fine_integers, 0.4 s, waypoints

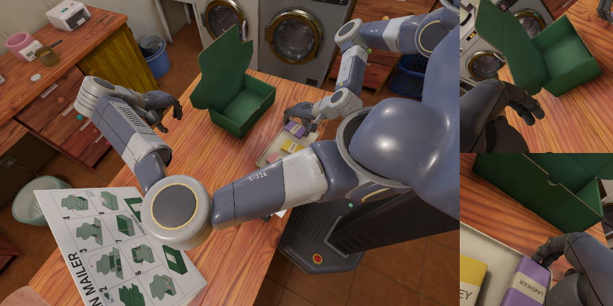R 306 -44 845, 1 0 -100, 100 -9 1, 76, tips 15 2 125, 24 90 126, 6 95 125, -10 40 66, -21 39 59. L 556 299 1045, 2 0 -100, -19 98 0, 41, tips 15 -19 124, 24 -75 125, 6 -75 125, -10 -40 66, -21 -39 60. Base. Camera 121 453 1550, 39 -31 -87, -75 -65 -10
30629,-4434,84460,23087,21193,123,7587,1485,153,12477,2405,9006,12569,586,9473,12530,-980,4027,6580,-2120,3920,5928,55643,29896,104460,-2992,31086,10,4113,1519,-1855,12444,2369,-7463,12538,650,-7474,12519,-961,-3981,6600,-2098,-3883,5992,0,0,0

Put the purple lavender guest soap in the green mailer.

30591,-4431,84316,23134,21241,26,5628,1513,1768,12558,2312,8085,12583,577,8540,12537,-976,4021,6071,-2024,3923,5591,55701,29890,104440,-2992,31091,16,4056,1530,-1865,12446,2375,-7439,12526,673,-7414,12533,-964,-3988,6600,-2076,-3874,5996,1,2,0
